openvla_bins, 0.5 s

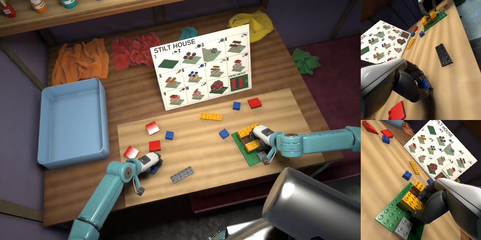R 308 92 1069, 4 45 89, -42 -80 43, 25, tips 14 25 124, 22 65 125, 4 65 125. L -110 197 1079, 6 46 89, -64 70 -32, 25, tips 16 -27 124, 24 -67 125, 6 -67 125. Base. Camera 1851, -7 -46 -89

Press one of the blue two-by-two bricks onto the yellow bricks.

128 131 135 128 128 128 26 131 128 128 128 128 128 128 128 128 128 128 128 128 128 128 28 126 135 133 128 124 130 128 124 131 128 128 128
